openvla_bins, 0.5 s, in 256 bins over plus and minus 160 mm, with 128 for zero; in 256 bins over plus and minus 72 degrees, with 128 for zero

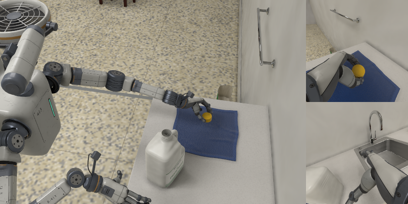R -64 305 1161, 62 7 78, 67 48 -57, 96, tips 15 -36 106, 21 130 107, 4 130 108, -13 130 105, -31 125 83. L 257 68 1534, 59 78 22, -55 59 -59, 41, tips 15 -18 124, 23 -74 125, 7 -75 125, -10 -43 56, -22 -41 51. Camera 1234, 0 -71 -71

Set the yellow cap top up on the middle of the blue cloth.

128 152 152 128 128 128 255 128 128 128 128 128 128 128 128 128 128 128 128 128 128 128 128 152 153 128 128 128 67 129 123 126 128 131 128 127 130 127 128 128 128 128 128 128
